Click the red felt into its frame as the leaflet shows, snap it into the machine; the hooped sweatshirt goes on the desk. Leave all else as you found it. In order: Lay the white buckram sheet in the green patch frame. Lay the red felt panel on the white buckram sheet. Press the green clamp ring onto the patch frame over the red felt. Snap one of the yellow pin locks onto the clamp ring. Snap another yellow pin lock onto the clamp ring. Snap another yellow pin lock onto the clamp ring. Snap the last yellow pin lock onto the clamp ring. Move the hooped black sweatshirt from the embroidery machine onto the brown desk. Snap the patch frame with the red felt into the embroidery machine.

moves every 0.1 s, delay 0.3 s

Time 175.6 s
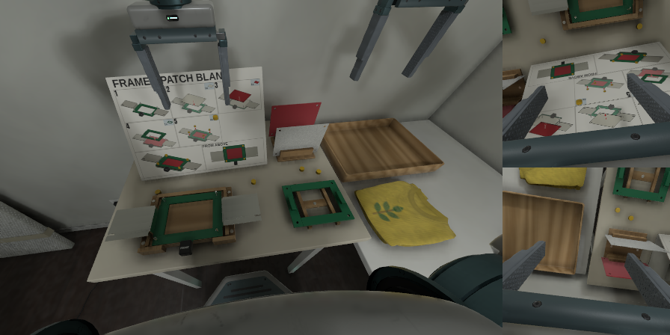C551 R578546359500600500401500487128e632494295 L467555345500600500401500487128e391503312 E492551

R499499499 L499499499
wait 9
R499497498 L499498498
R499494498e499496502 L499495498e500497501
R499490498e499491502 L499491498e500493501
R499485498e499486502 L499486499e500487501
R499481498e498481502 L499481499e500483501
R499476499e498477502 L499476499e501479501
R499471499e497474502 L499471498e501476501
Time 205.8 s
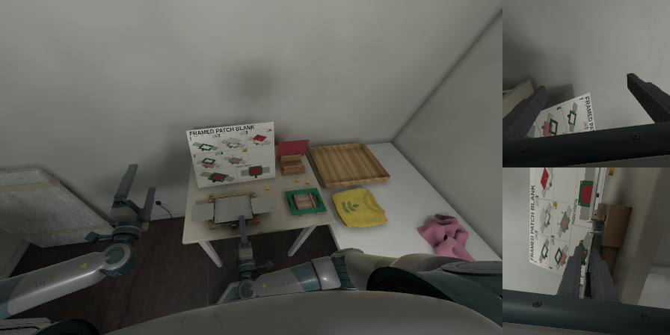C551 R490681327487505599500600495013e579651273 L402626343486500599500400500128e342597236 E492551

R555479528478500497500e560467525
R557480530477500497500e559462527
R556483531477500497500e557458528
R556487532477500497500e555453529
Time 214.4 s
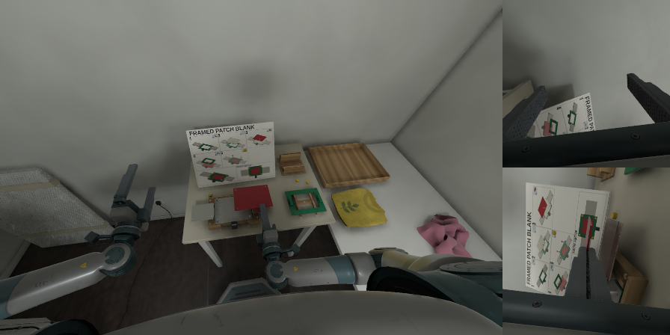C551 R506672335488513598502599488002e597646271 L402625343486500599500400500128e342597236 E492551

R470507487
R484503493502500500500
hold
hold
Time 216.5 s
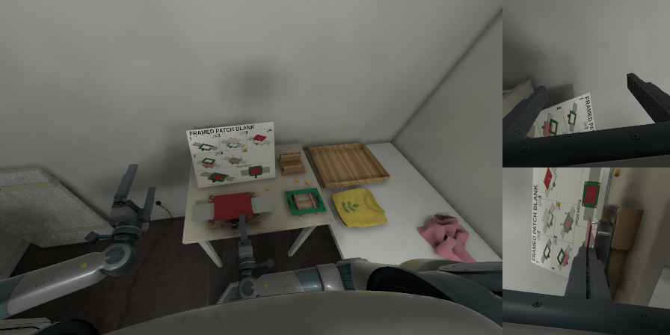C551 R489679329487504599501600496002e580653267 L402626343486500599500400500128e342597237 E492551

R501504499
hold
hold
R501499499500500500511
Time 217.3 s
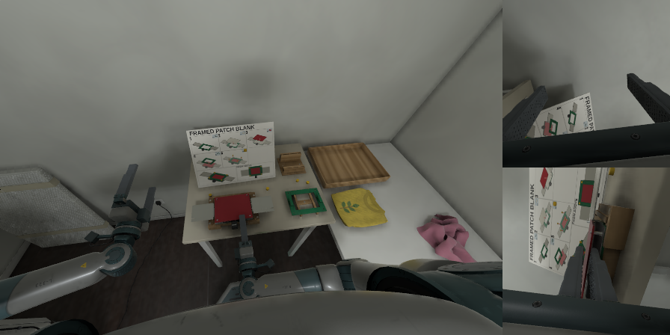C551 R489681329486505599501600496013e579653267 L402626343486500599500400500128e342597237 E492551

R509497489498500500500
R519493495493500499500e521495501
R533488508488500498500e537488510
R545483519483500497500e550480517
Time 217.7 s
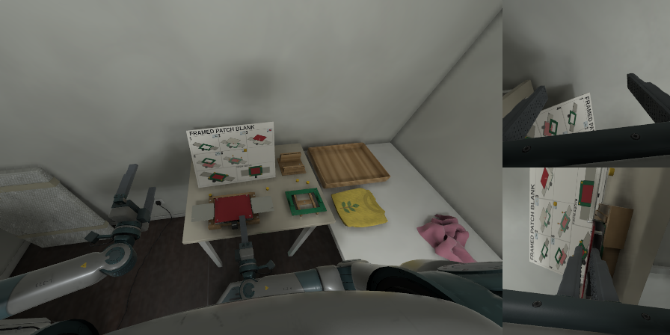C551 R490681327486505599501600495013e580653265 L402626343486500599500400500128e342597237 E492551

R552481526479500497500e556474521
R555481527477500497500e557470524
R554484525477500497500e554466526
R553489522477500497500e551463526
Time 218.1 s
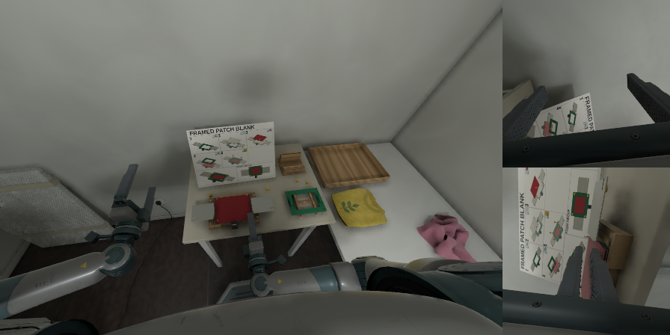C551 R503676332487523596504597477013e595647269 L402626343486500599500400500128e342597237 E492551

R552494518477500497500e547461525
R552498516476501497500e545459524
R551501513476501496500e543456524
R551502512476501496500
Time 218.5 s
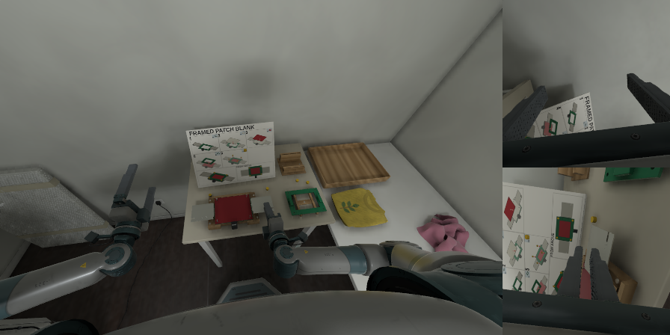C551 R520672340488549586507587452013e613635278 L402625343486500599500400500128e342597236 E492551

R550504511476500496500
R550504510476500497500
R550503510476500497500
R550503509476501497500
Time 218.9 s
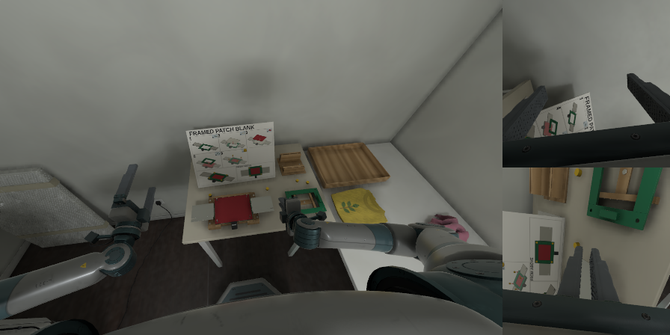C551 R537673344491571570510570430013e627620285 L402626343486500599500400500128e342597236 E492551

R550502509476501497500
R550502509475501497500
R550501509475500497500
R550501509475500497500
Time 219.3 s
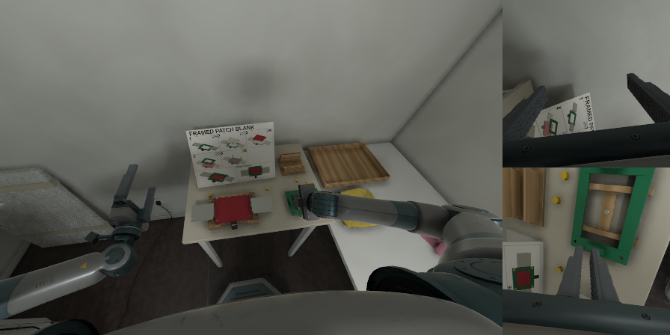C551 R554675348494588548512548413013e638604289 L402626343486500599500400500128e342597236 E492551

R548500508476500497500
R546500508477501497500
R539499506481501497500
R530499504485500498500
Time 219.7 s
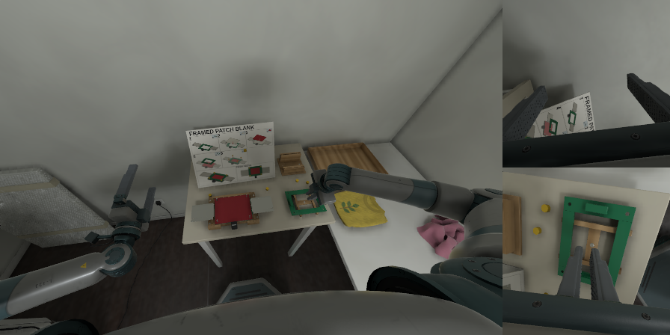C551 R573676351498598518513518402013e643592292 L402626343486500599500400500128e342597236 E492551

R519498502490500499500
hold
hold
hold
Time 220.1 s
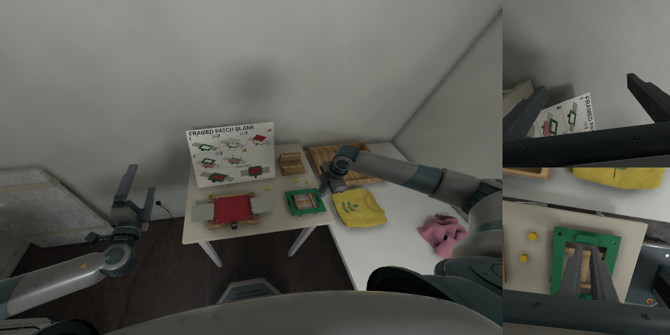C551 R582676353500600502513502401013e643588295 L402626343486500599500400500128e342597236 E492551

hold
hold
hold
R499500499
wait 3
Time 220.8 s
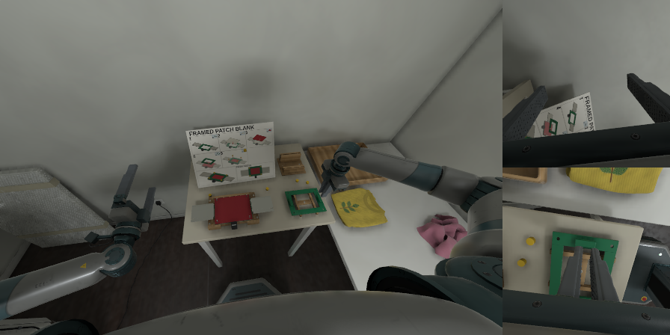C551 R583675353500600500512500401013e642588296 L402626343486500599500400500128e342597236 E492551

R500499499500500500540
R500499499500500500540
R500499499500500500525
hold
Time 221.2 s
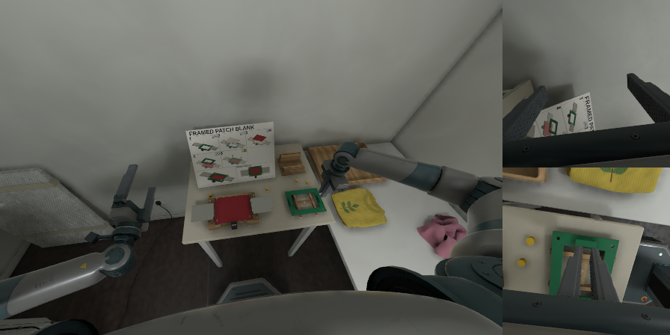C551 R583676353500600500512500401016e642589296 L402626343486500599500400500128e342597236 E492551

R500501499
R499510499
R499520500
R499527500
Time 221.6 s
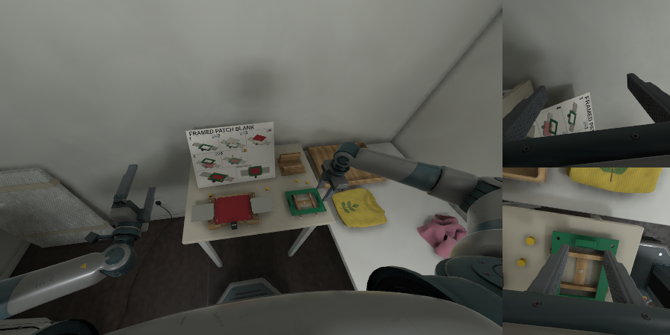C551 R583676353500600500512500401056e642589296 L402626343486500599500400500128e342597236 E492551

R500528501501500499500
R500525500
R500519499
R500511499
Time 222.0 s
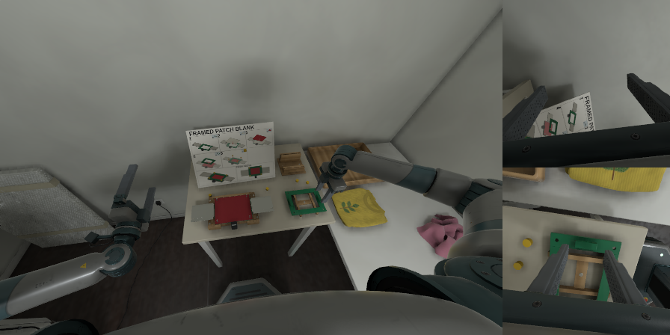C551 R582682353500600499512499401056e640592296 L402626343486500599500400500128e342597236 E492551

hold
hold
hold
R500499499500500500460
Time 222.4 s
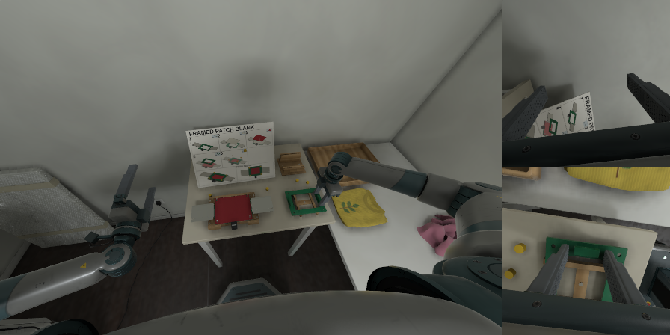C551 R582689354501600500512500401056e639595296 L402626343486500599500400500128e342597236 E492551

R500499499500500500460
R500500499500500500461
hold
R500497499
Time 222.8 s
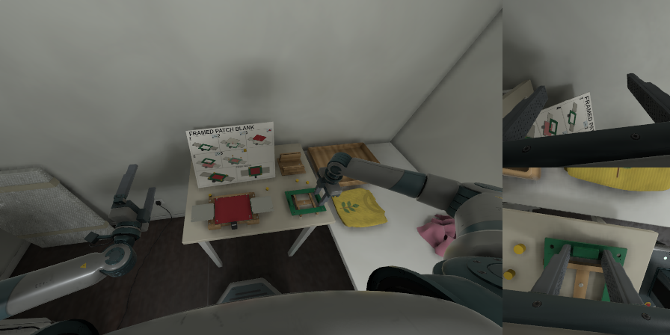C551 R582689354501600500513500401039e639595296 L402626343486500599500400500128e342597236 E492551

R500485500
R498471500
R489459499
R476457496e498488512
R459469493
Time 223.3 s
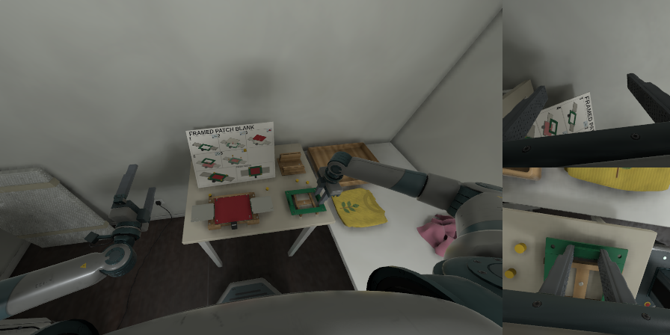C551 R582685354501600500513500401039e640593296 L402626343486500599500400500128e342597236 E492551

R445483491
R436494490
R433498490500499501500
R432499490
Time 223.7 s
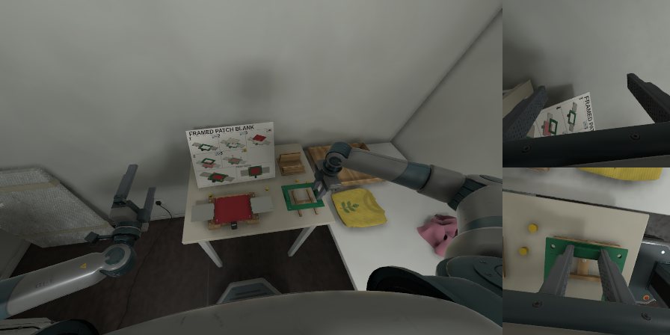C551 R571674353501600500512500401039e637592301 L402626343486500599500400500128e342597236 E492551

R432499489
R432500489
R432500489499500501500
R432500490
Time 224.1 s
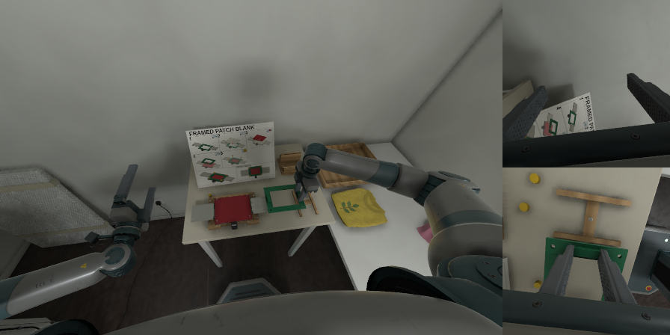C551 R548674350501600500513500401039e624601310 L402626343486500599500400500128e342597236 E492551

R432500490
R433500490500499501500
R433501490
R436503490
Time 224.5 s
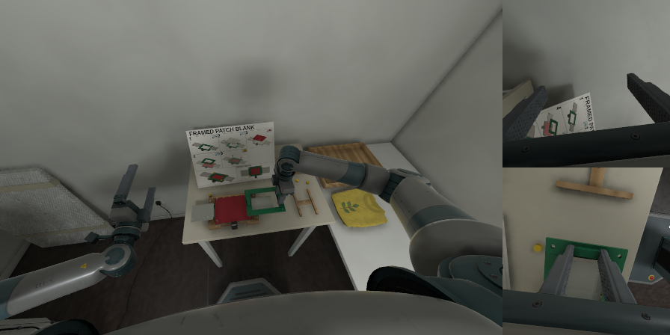C551 R526674347500600499513499401039e606609319 L402626343486500599500400500128e342597236 E492551

R441505489
R453505491
R466503494
R481502496
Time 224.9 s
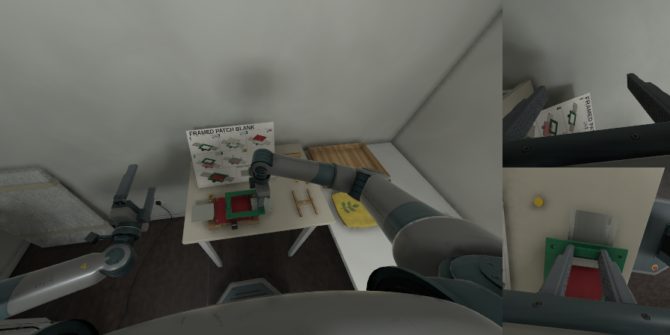C551 R504676344500600499514499401039e586614324 L402626343486500599500400500128e342597236 E492551

hold
hold
hold
hold
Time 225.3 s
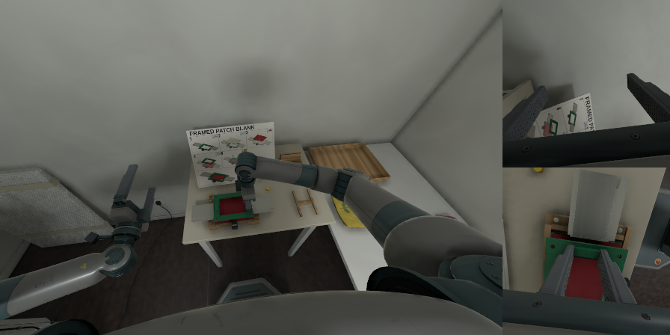C551 R495677342500600500514500401039e578616326 L402626343486500599500400500128e342597236 E492551

hold
hold
hold
R502498499
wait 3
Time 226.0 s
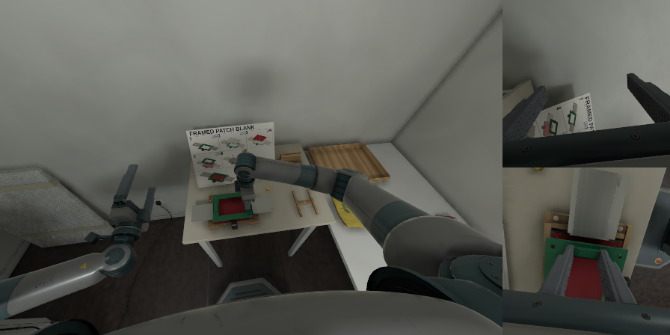C551 R495677342500600500514500401039e578616325 L402626343486500599500400500128e342597236 E492551

hold
R502501500
R502503500
R503505500
R503506500
R502506500
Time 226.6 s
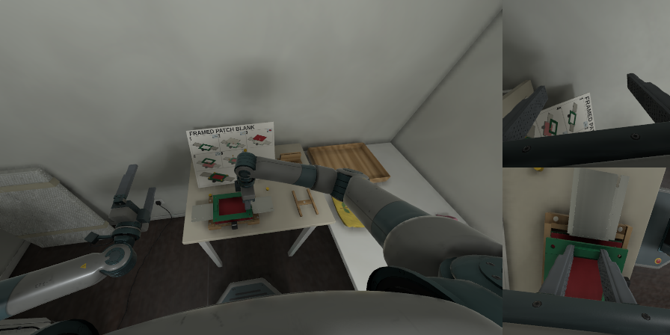C551 R495677343500600500514500401039e578616325 L402626343486500599500400500128e342597236 E492551

R502506500
R501506500
R501506499
R501506499
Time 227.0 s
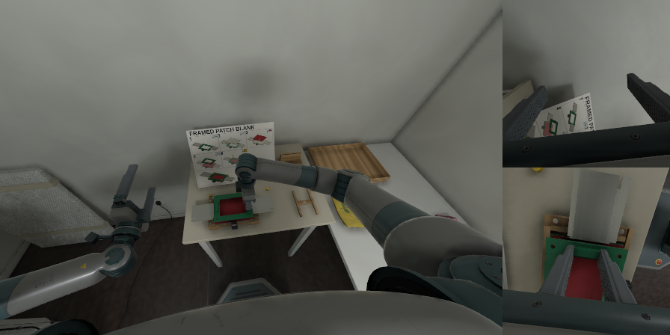C551 R495679343500600500514500401039e579617325 L402626343486500599500400500128e342597236 E492551

R501506499
R501506499
hold
hold
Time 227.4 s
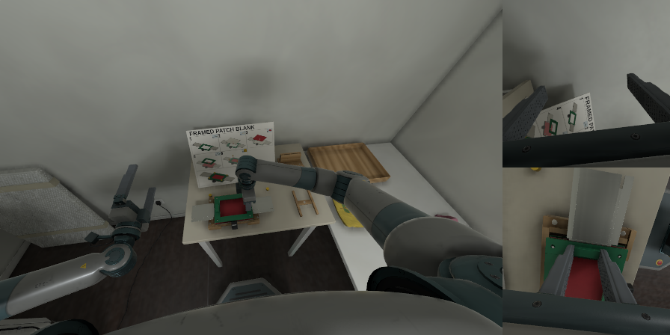C551 R495682343500600500514500401039e579618324 L402626343486500599500400500128e342597236 E492551

hold
R501500500500500500511
hold
hold
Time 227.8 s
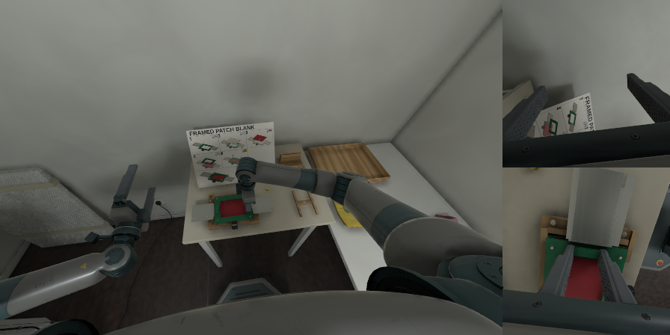C551 R495683343500600500514500401039e579618324 L402626343486500599500400500128e342597236 E492551

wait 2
R501495499
R501489499
R501484499
R501484499
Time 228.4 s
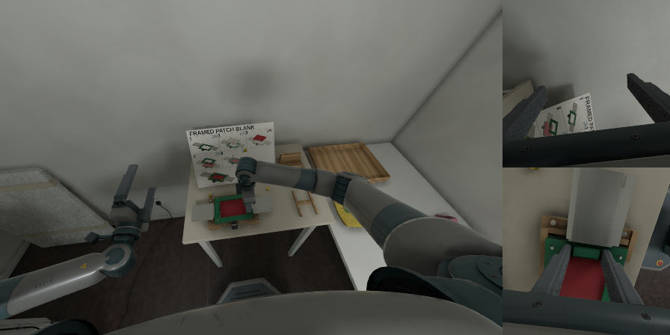C551 R495683343500600500514500401050e578618324 L402626343486500599500400500128e342597236 E492551

R501488499
hold
hold
hold
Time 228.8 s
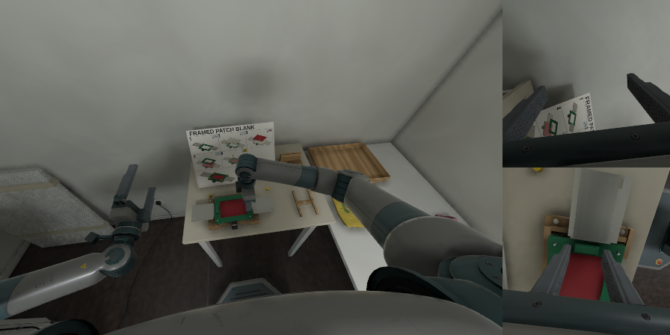C551 R495678343500600500514500401050e579616325 L402626343486500599500400500128e342597236 E492551

R487499497501500500540
R473500494501500500540
R458501491501500500537
R453504491
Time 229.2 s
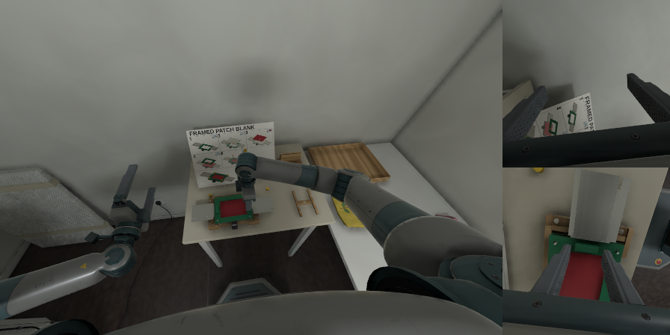C551 R493678343500600500514500401074e578616325 L402626343486500599500400500128e342597236 E492551

R462510492
R477515495e476504499
R491513497500500500500
hold
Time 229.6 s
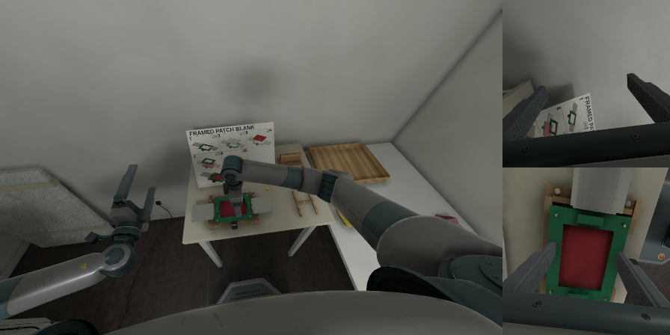C551 R480679341500600500514500401096e564618326 L402626343486500599500400500128e343597236 E492551

hold
hold
hold
R501500499
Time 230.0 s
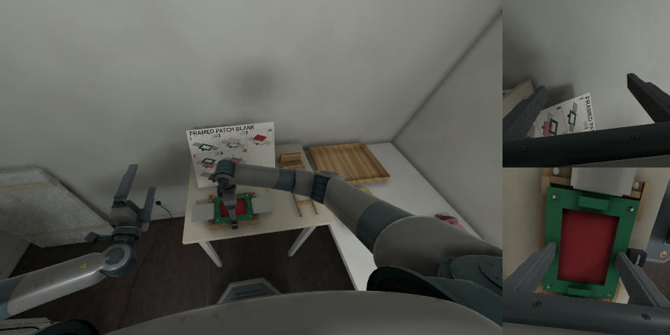C551 R478683340500600500514500401096e561619326 L402625343486500599500400500128e342597236 E492551

R502502499
R502505499
R502507499
R502510499
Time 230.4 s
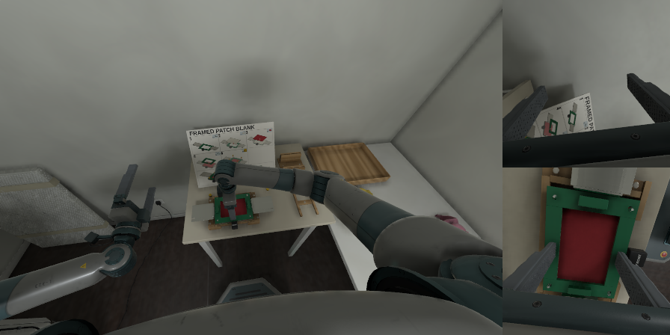C551 R478683340500600500514500401096e562619326 L402626343486500599500400500128e342597236 E492551

R502513499
R502515499
R502516499
hold
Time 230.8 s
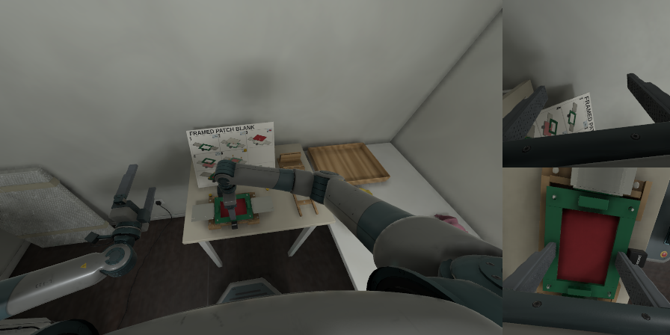C551 R477683341500600500514500401096e561619327 L402626343486500599500400500128e342597237 E492551

hold
R501494500500500500460
R504488501500500500460
R513479507500500500460
R525472515501500500470
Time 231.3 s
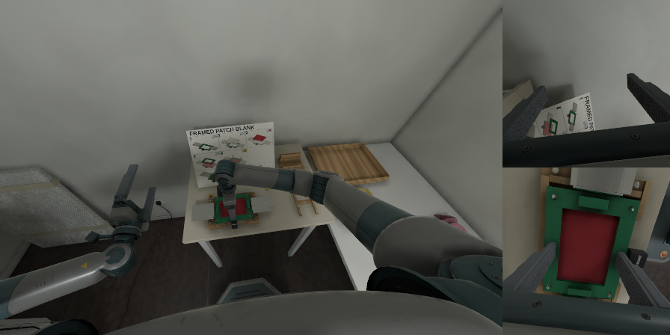C551 R477683341500600500514500401096e561619327 L402626343486500599500400500128e342597237 E492551

R538477524
R548487531
R553495536
R555498539
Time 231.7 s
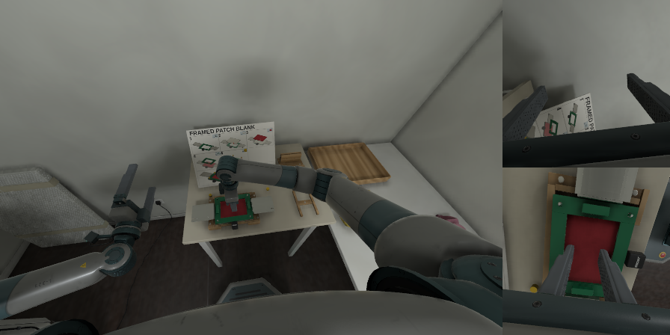C551 R482677343500600500514500401033e568615328 L402625342486500599500400500128e343597236 E492551

R555499539500501500500
R555500538
R553505536
R550511533
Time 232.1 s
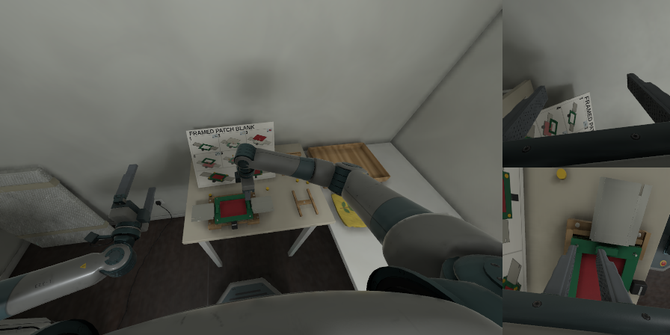C551 R499675355500600500514500401033e582610329 L402625343486500599500400500128e342597236 E492551

R540516527
R529517519
R516512510
R508506504
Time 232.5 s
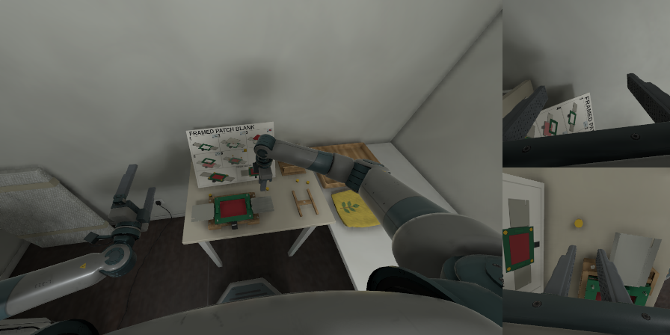C551 R516677367500600500513500401033e592607327 L402625342486500599500400500128e342597236 E492551

hold
hold
hold
R500507499
